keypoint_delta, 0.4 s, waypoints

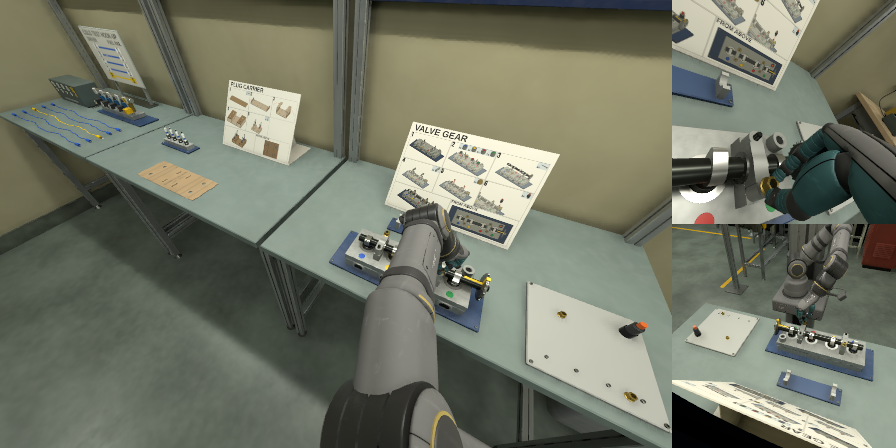R 257 486 333, 0 100 0, 97 0 23, 2, tips 10 29 104, 13 48 105, 6 38 52. Base. Camera 596, 0 71 71, 100 0 0

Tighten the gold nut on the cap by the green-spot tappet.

R498502504504499504496499491t501500500i500500500m500500500 B500500500
